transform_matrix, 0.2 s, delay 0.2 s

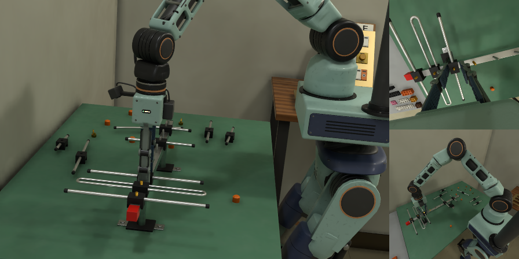R 450 349 122, 1 0 -100, 1 -100 0, 37. Base. Camera 275 1578 658, 6 -94 -33, -99 -9 8
matrix: 1.000 0.006 0.007 0.450 0.006 -1.000 0.003 0.349 0.007 -0.003 -1.000 0.122; gripper: 0.037
base: 0.000 0.000 0.000

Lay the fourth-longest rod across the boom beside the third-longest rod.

matrix: 0.988 -0.153 0.008 0.475 -0.153 -0.988 0.001 0.316 0.008 -0.003 -1.000 0.157; gripper: 0.042
